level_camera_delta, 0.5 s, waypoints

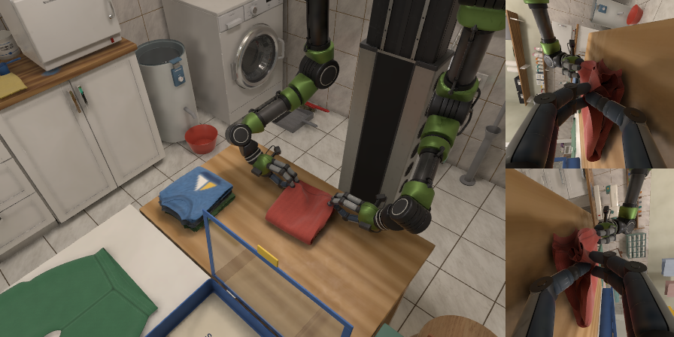R 80 857 800, 78 17 -60, 8 -98 -18, 0, tips 0 -7 141, 12 7 144, -12 7 143. L 195 858 714, -76 17 62, 19 98 -4, 0, tips 0 3 140, 12 -6 144, -12 -7 144. Base. Camera 909, -4 70 71, 100 5 0

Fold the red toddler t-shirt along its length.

R501501499500500500500t500518489i500484492m500485493 L500500500500500500500t500483489i500516491m500518491 B500500500
